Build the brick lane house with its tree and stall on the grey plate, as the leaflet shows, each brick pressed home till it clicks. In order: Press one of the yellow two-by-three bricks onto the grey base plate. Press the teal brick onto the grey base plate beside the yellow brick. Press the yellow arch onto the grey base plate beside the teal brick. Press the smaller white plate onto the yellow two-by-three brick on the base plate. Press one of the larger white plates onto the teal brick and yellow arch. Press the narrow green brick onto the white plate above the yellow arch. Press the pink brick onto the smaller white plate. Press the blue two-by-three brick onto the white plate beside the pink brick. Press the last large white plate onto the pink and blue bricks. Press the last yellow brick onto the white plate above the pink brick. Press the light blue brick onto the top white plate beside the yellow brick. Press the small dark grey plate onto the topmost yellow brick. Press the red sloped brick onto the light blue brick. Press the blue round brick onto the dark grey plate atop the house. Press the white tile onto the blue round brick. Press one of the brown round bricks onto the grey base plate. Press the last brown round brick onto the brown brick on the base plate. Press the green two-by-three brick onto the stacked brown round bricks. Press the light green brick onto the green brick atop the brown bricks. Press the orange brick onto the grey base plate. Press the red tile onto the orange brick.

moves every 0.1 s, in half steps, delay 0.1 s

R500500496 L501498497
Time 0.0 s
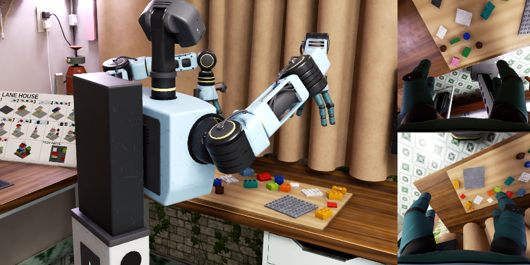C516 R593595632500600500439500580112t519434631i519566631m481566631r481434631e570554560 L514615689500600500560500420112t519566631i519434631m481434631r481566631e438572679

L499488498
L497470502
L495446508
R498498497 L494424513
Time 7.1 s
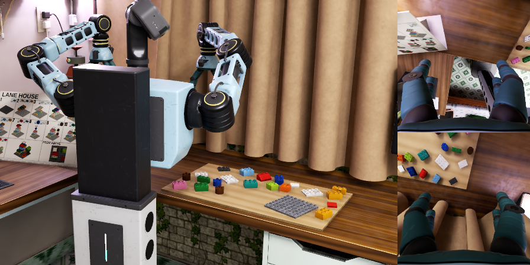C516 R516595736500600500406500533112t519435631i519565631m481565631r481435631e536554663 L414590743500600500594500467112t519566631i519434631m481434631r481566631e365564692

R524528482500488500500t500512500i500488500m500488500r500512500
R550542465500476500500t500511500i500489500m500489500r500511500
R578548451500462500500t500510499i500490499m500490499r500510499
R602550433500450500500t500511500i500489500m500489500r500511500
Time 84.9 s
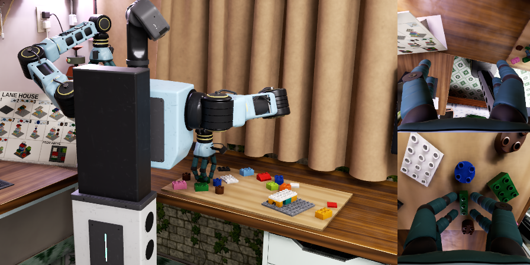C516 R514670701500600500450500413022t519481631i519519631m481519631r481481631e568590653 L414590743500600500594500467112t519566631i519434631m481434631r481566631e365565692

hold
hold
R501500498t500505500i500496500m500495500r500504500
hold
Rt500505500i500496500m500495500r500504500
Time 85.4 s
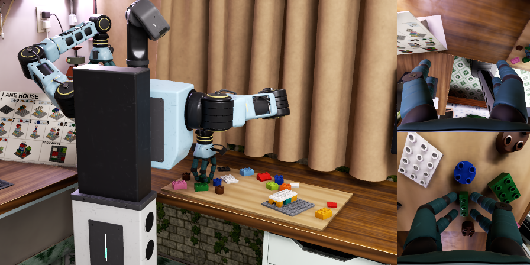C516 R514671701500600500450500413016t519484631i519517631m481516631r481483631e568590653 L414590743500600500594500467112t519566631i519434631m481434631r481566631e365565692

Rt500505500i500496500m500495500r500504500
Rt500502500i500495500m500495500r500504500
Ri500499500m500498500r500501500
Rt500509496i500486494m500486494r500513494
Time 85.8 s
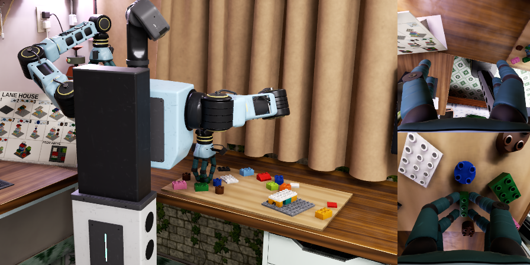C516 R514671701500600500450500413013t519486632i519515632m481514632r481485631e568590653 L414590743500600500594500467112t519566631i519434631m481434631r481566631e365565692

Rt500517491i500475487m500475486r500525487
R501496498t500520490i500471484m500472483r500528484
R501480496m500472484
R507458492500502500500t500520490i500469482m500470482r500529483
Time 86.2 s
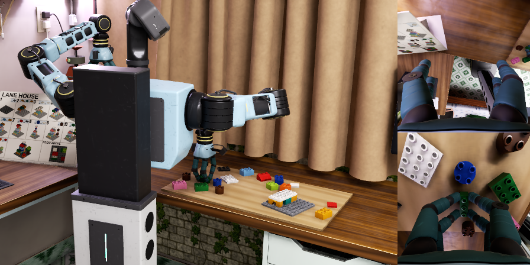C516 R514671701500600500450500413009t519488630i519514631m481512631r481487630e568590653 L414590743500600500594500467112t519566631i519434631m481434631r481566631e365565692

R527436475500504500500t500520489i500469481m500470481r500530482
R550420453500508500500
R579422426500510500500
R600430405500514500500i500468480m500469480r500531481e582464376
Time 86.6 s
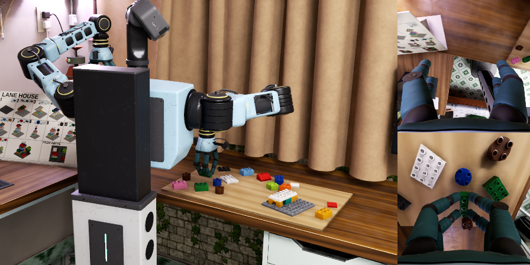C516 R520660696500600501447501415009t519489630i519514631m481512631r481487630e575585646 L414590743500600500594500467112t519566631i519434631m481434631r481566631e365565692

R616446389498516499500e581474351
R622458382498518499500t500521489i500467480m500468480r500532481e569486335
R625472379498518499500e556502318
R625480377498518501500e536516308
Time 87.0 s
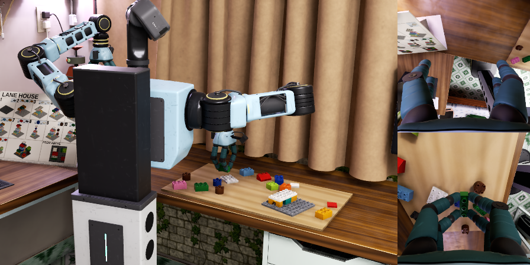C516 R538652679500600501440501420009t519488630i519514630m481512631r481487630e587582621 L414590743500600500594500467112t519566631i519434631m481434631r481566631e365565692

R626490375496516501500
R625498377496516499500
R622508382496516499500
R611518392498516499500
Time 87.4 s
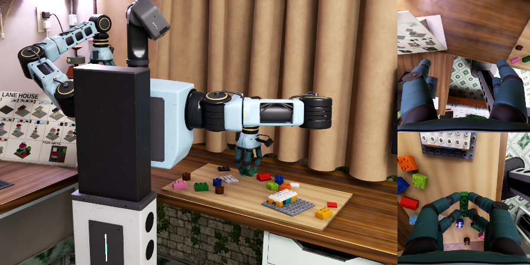C516 R555651663499600501434500425009t519488630i519514630m481512631r481487630e587586590 L414589743500600500594500467112t519566631i519434631m481434631r481566631e365565692

R596528406499514498500
R578536423499512498500e460518406
R552542447e473514446
R531544468
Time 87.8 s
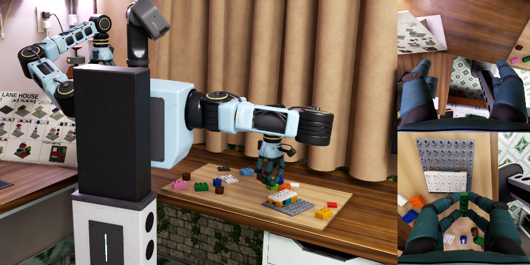C516 R570655649499600501429500430009t519488630i519514630m481512631r481487630e581590572 L414589743500600500594500467112t519566631i519434631m481434631r481566631e365565692

R513532485
R504518493
R501506496
hold
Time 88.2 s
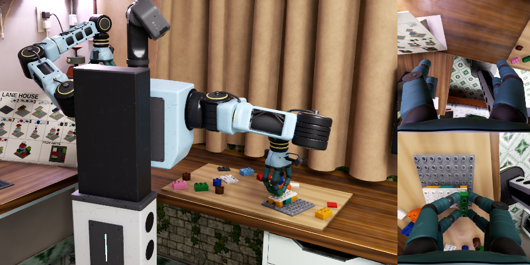C516 R573660646500600500428500430009t519488630i519514630m481512631r481487630e580590571 L414590743500600500594500467112t519566631i519434631m481434631r481566631e365565692

hold
hold
hold
R498500499
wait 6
R500500500498496501500
R502504501497494503500
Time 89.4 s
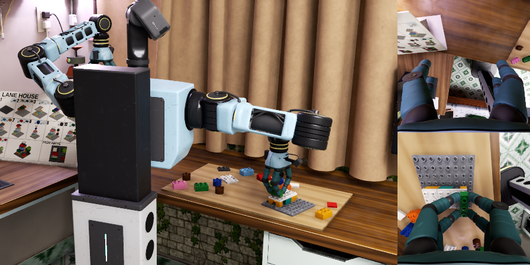C516 R573660646500600500428500430009t519488630i519514630m481512631r481487630e581590572 L414590743500600500594500467112t519566631i519434631m481434631r481566631e365565692

R502506501497494503500
R500508500
R499510498
R499510498
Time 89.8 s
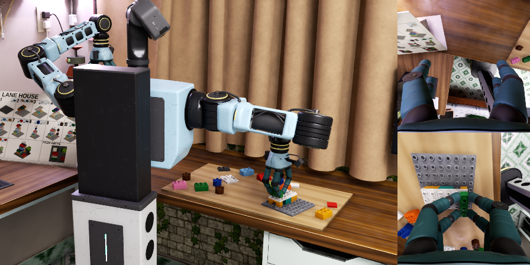C516 R573661647499600499430498429009t519488630i519514630m481512631r481487630e581590573 L414590743500600500594500467112t519566631i519434631m481434631r481566631e365565692

R499512498
R498514499
R498518499
R500520500
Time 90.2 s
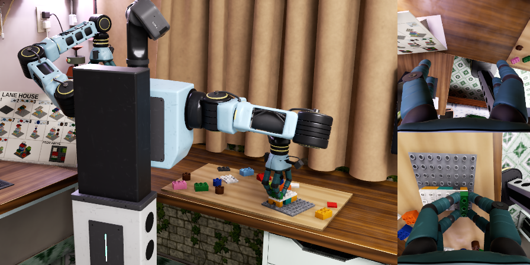C516 R573663646499600498430498429009t519489630i519514630m481512631r481487630e582590573 L414590743500600500594500467112t519566631i519434631m481434631r481566631e365565692

hold
R501516498498500499500
hold
hold
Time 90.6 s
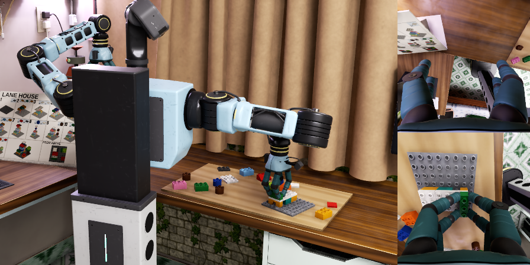C516 R573663646499600498430498429009t519489630i519514630m481512630r481487630e582589574 L414590743500600500594500467112t519566631i519434631m481434631r481566631e365565692

hold
R501506498t500511495i500482492m500482492r500517492
R501498498t500500501i500500499m500500501r500500501
R501496498t500498500i500502500m500502500r500498500
R501490498t500496500i500504500m500504500r500496500
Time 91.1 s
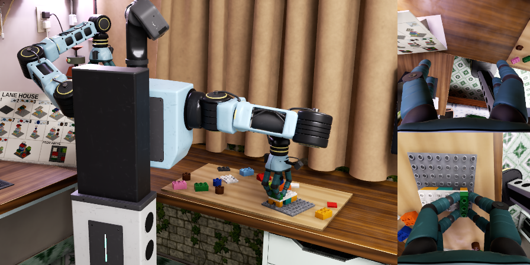C516 R573663646499600498430498429012t519487631i519515631m481514631r481486631e582590574 L414590743500600500594500467112t519566631i519434631m481434631r481566631e365565692

R499474498502500501500t500489500i500510500m500511499r500489500
R494456505502498501500t500486500i500513500m500514499r500486500
R476452537502488501500i500509500m500510500r500490500
R454458576500476500500t500495500i500504500r500495500
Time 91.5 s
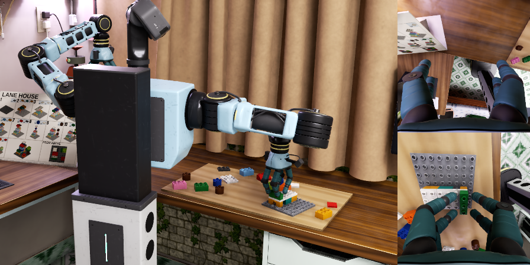C516 R573659647499600499430498428034t519475631i519526631m481525631r481475631e582589574 L414589743500600500594500467112t519566631i519434631m481434631r481566631e365565692

R429472610500464500500
R409482627500456500500
R392490628502450501500e526470682 Le500500500
R377494621502448501500e505470688
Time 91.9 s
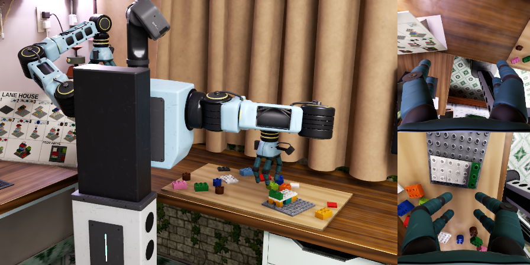C516 R562655663499600498445498417039t519473631i519527631m481527631r481473631e588586597 L414590743500600500594500467112t519566631i519434631m481434631r481566631e365565692

R364496609502446499500
R354500595502444499500
R342504579504444501500
R335508562503444503500
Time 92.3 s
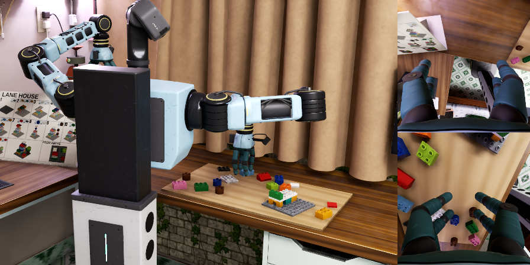C516 R539654682501600498475498403039t519473631i519527631m481527631r481473631e585582625 L414590743500600500594500467112t519566631i519434631m481434631r481566631e365565692

R328510542503444503500e426498645
R327514525503446503500
R333518507503450503500
R344520496503454503500
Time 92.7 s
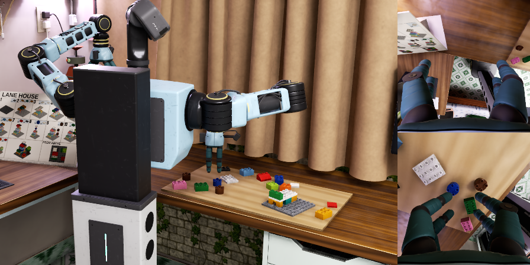C516 R516656688501600499501499400039t519473631i519527631m481527631r481473631e573582647 L414590743500600500594500467112t519566631i519434631m481434631r481566631e365565692

R366526488503462503500
R390530485501470502500
R424538487501480502500
R457540491501488502500
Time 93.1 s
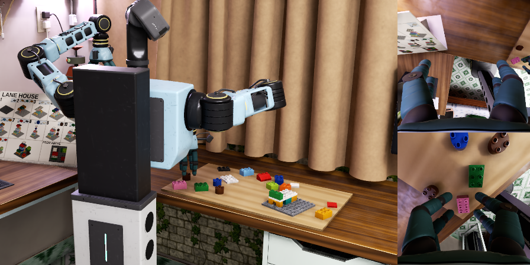C516 R495660687501600499521499402039t519473631i519527631m481527631r481473631e561585659 L414590743500600500594500467112t519566631i519434631m481434631r481566631e365565692

R483532495
hold
hold
hold
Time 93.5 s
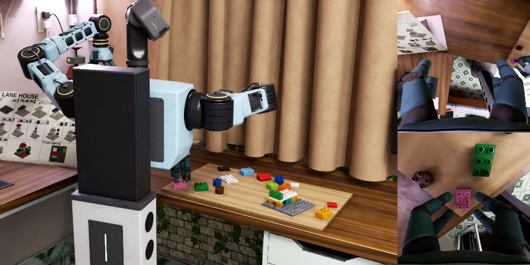C516 R491665686500600500524500403039t519473631i519527631m481527631r481473631e560588660 L414590743500600500594500467112t519566631i519434631m481434631r481566631e365565692

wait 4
R503500497
hold
hold
hold
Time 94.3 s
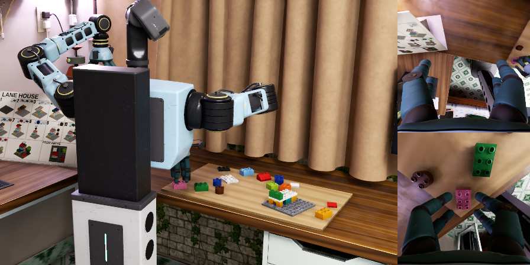C516 R491665686500600500524500403039t519473631i519527631m481527631r481473631e560588660 L414590743500600500594500467112t519566631i519434631m481434631r481566631e365565692

R501510498
R502520499
R502528499
R502528499
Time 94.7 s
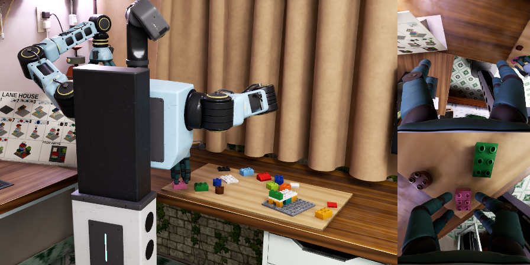C516 R491668686500600500524500403039t519473631i519527631m481527631r481473631e560589660 L414590743500600500594500467112t519566631i519434631m481434631r481566631e365565692

R501522498
R501514498
R501508498
hold
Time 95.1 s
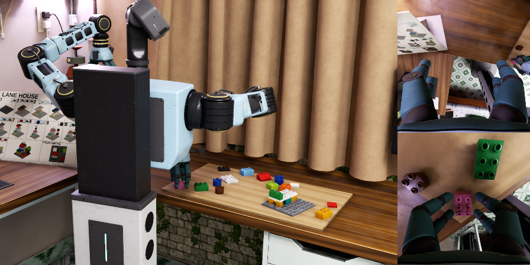C516 R491671686500600500524500403039t519473631i519527631m481527631r481473631e559591660 L414590743500600500594500467112t519566631i519434631m481434631r481566631e365565692

hold
hold
Rt500504500i500495500m500495500r500504500
hold
Rt500504500
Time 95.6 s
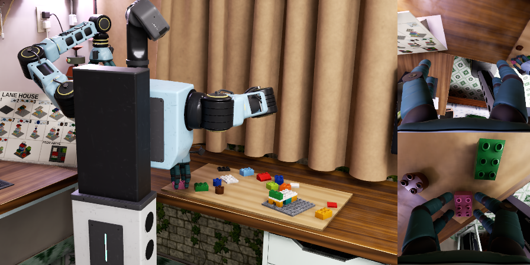C516 R491671686500600500524500403033t519475631i519524631m481524631r481475631e559591660 L414590743500600500594500467112t519566631i519434631m481434631r481566631e365565692

Rt500504500i500496500m500495500r500504500
Rt500504500i500496500m500495500r500504500
Rt500499500i500501500m500501500r500501500
Rt500508498i500487496m500487496r500512497
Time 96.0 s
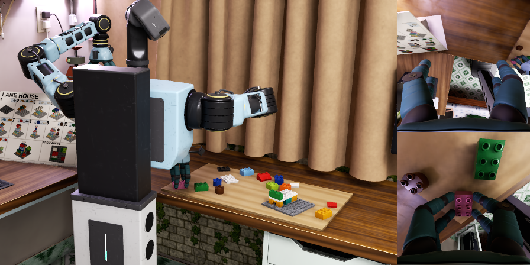C516 R491671686500600500524500403030t519477631i519523631m481522631r481477631e559591660 L414590743500600500594500467112t519566631i519434631m481434631r481566631e365565692

Rt500517494i500473489m500473489r500526490
R501496496t500524490i500464482m500464481r500535483
R503480497i500466482r500534482
R512462493500504500500m500467482r500533483
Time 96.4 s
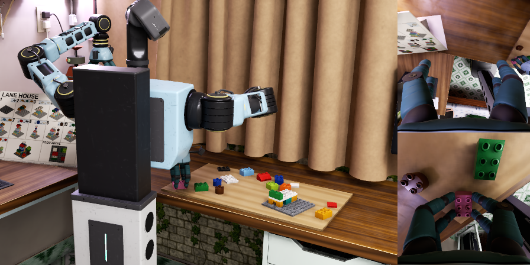C516 R492670686500600500524500403025t519479630i519520631m481520631r481479631e559590660 L414590743500600500594500467112t519566631i519434631m481434631r481566631e365565692

R544448486500514500500t500521491i500467483e540466471
R581444475500526500500e569460444 Le500496500
R620450463500538500500e592462411
R643458456500546500500
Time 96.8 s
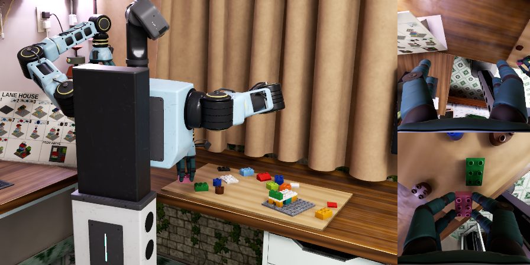C516 R501662684500600500514500401025t519479630i519521631m481520631r481479631e568585653 L414590743500600500594500467112t519566631i519434631m481434631r481566631e365564692

R657466452500550500500
R662474449498552499500
R664480448498554499500
R667484446498554499500
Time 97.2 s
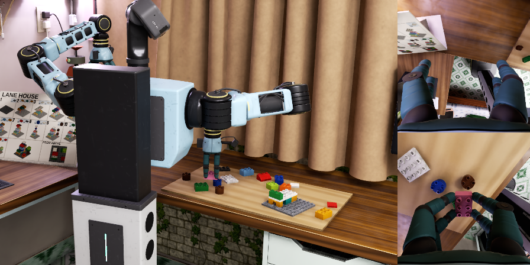C516 R526657677499600501486501401025t519479630i519521631m481520631r481479631e584583630 L414590743500600500594500467112t519566631i519434631m481434631r481566631e365564692

R667488446499554498500
R667490446499554498500
R667494446499554498500
R666496448499554498500
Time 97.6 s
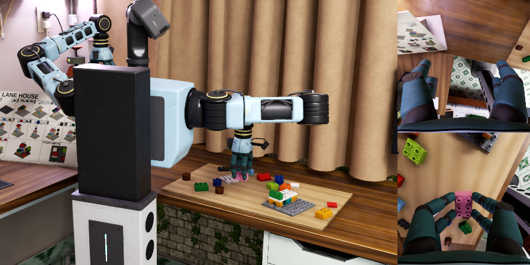C516 R552656669499600501459500409025t519479630i519521631m481520631r481479631e589585603 L414590743500600500594500467112t519566631i519434631m481434631r481566631e365564692

R659500450499552498500
R649504451498548499500
R630508456498542499500
R609512464499536498500e489512455
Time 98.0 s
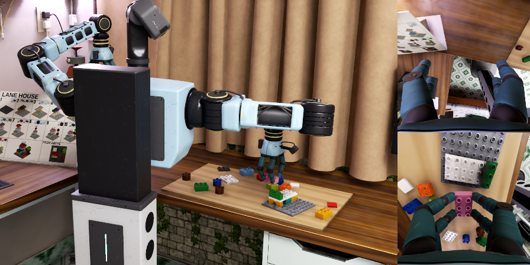C516 R575656662499600501436500423025t519479630i519521631m481520631r481479631e587587587 L414590743500600500594500467112t519566631i519434631m481434631r481566631e365564692

R579520474499526498500
R551526484499516498500
R526522491
hold
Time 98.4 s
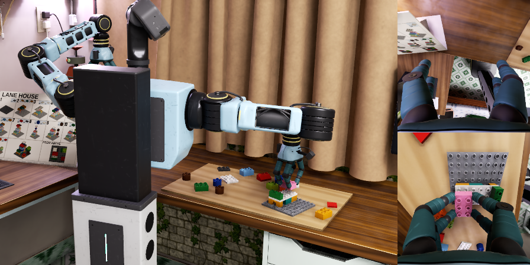C516 R586660659499600500428499431025t519479630i519521631m481520631r481479631e586588584 L414589743500600500594500467112t519566631i519434631m481434631r481566631e365565692

hold
hold
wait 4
R496498499
hold
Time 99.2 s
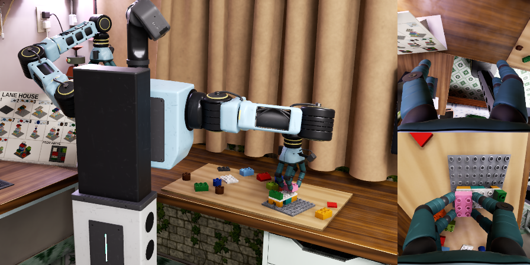C516 R586660659500600500428500431025t519479630i519521631m481520631r481479631e586588584 L414590743500600500594500467112t519566631i519434631m481434631r481566631e365565692

hold
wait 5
R501502498
R500504500500498500500
R500506500
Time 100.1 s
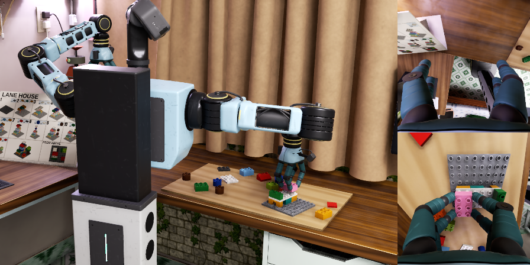C516 R586660659500600500428500431025t519479630i519521631m481520631r481479631e586588584 L414590743500600500594500467112t519566631i519434631m481434631r481566631e365565692

R498508499
R499510498
R499510498
R499514498
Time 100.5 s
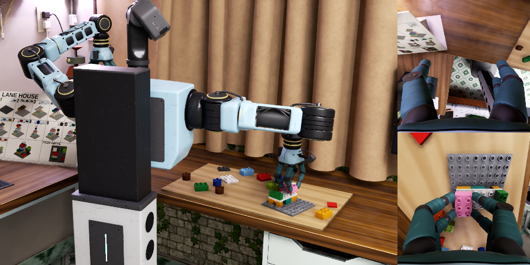C516 R586662659500600500428500430025t519479630i519521631m481520631r481479631e586588585 L414590743500600500594500467112t519566631i519434631m481434631r481566631e365565692

R499518498
R499522498
R499528498t499521491i500466482m500466481r500533482
hold
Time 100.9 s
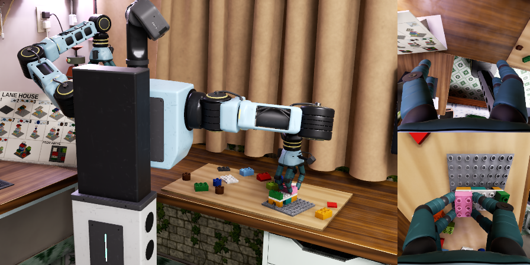C516 R586663659500600500428500430025t519479630i519520630m481520630r481479630e586588585 L414590743500600500594500467112t519566631i519434631m481434631r481566631e365565692

R501522498
hold
hold
hold
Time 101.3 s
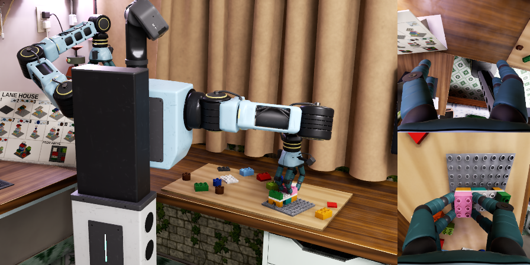C516 R586663659500600500428500430025t518479630i519520630m481520630r481479630e586588585 L413590743500600500594500467112t519566631i519434631m481434631r481566631e365565692

R501510498t500512496i500482493m500482493r500518493
R501498498t500499500i500499500m500499500r500499500
R501494498t500498500i500502500m500502500r500498500
R500490500t500496500i500504500m500504500r500496500
R499474504502498501500t500490500i500512500m500512500r500490500
R497456510503494503500t500488501i500514500m500515500r500487501
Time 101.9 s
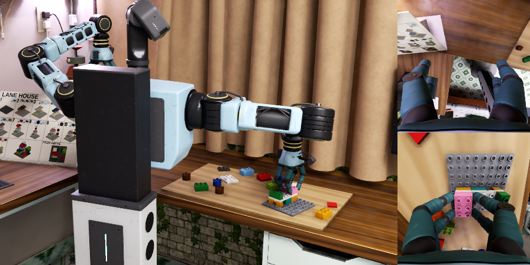C516 R586663659500600500428500430032t519475630i519524630m481523630r481475630e586588585 L414590743500600500594500467112t519566631i519434631m481434631r481566631e365565692

R493444536508482509500t500491501i500511501m500511501r500491501
R493440565514468517500t500496501i500505501
R489450597520456525500
R488462620522446532500
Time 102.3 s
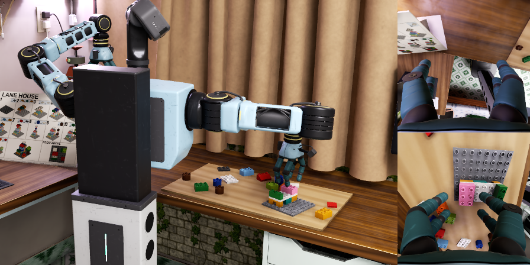C516 R585655665494600504436499423055t519465631i519535631m481536631r481465631e587587589 L414589743500600500594500467112t519566631i519434631m481434631r481566631e365565692

R487480632522442536500
R488494634522440538500
R487510630517442539500
R488522620516446536500e484510650
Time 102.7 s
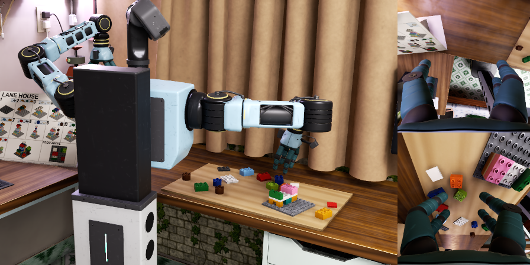C516 R583651685473596509463498407055t519464631i519535631m481536631r481465631e589587608 L414589743500600500594500467112t519566631i519434631m481434631r481566631e365565692

R488540601512456531500e472522640
R491550579509466524500
R493556550506478514500
R495552524
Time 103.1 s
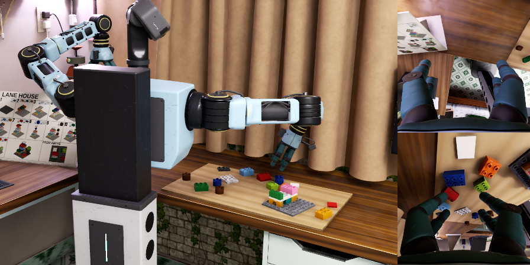C516 R581658702454589504488499401055t519464631i519535631m481536631r481465631e584590628 L414590743500600500594500467112t519566631i519434631m481434631r481566631e365565692

R498538508
hold
hold
hold
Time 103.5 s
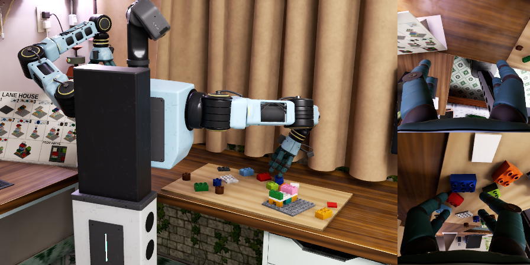C516 R581663703453588504490499401055t519464631i519535631m481536631r481465631e583593631 L414589743500600500594500467112t519566631i519434631m481434631r481566631e365565692

hold
hold
R499510498
R499520498
R498528499
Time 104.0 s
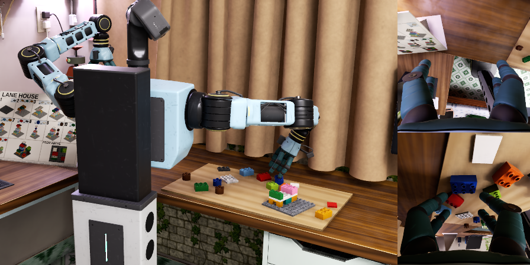C516 R581664703453588504490500401055t519464631i519535631m481536631r481465631e583593631 L414590743500600500594500467112t519566631i519434631m481434631r481566631e365565692

R498528499
R498522499
R499516498
R499508498
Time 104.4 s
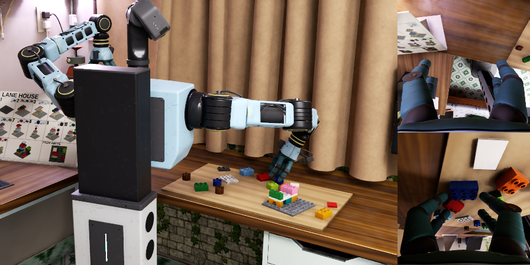C516 R581668703453588504490499401055t519464631i519535631m481536631r481465631e582595632 L414590743500600500594500467112t519566631i519434631m481434631r481566631e365565692

hold
hold
hold
Rt500512500i500488500m500488500r500512500
hold
